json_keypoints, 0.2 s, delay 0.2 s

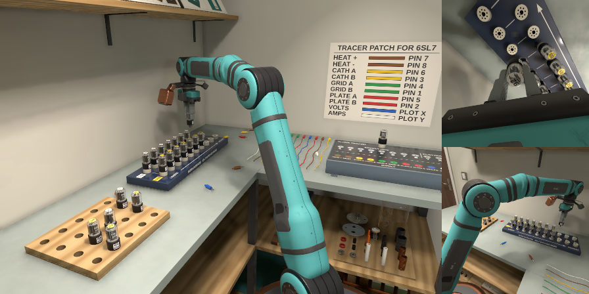R 531 -676 170, 1 0 -100, -75 67 0, 28. Base. Camera 227 745 514, 11 -94 -33, -99 -11 -2
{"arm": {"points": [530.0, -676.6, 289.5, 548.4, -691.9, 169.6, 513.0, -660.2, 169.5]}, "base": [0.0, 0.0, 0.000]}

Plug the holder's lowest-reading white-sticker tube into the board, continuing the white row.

{"arm": {"points": [529.5, -682.2, 290.0, 536.6, -689.6, 170.0, 521.6, -676.3, 170.0]}, "base": [0.1, 0.0, 0.000]}
